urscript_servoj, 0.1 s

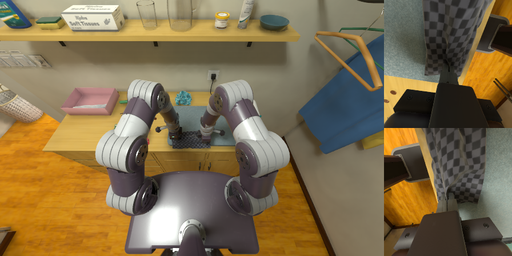R joints -19 27 38 99 -1 16 -71, 383 -79 940, 0 0 -100, 100 1 0, 6. L joints -14 30 37 96 -1 17 -75, 408 105 935, 1 0 -100, -100 1 -1, 2. Torso joints 814. Base. Head 0 57. Camera 12 0 1676, 54 0 -84, 0 -100 0
servoj([-0.3303, 0.4683, 0.6652, 1.7259, -0.0104, 0.2795, -1.2400]) # right
rq_move(238) # right
servoj([-0.2412, 0.5197, 0.6379, 1.6735, -0.0229, 0.3008, -1.3144]) # left
rq_move(249) # left
set_torso([0.814])
set_base([0.000, 0.000, 0.0000])
set_head([0.0014, 1.0000])

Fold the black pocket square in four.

rq_move(241) # right
servoj([-0.2380, 0.5417, 0.6375, 1.6586, 0.0082, 0.3020, -1.3383]) # left
rq_move(242) # left
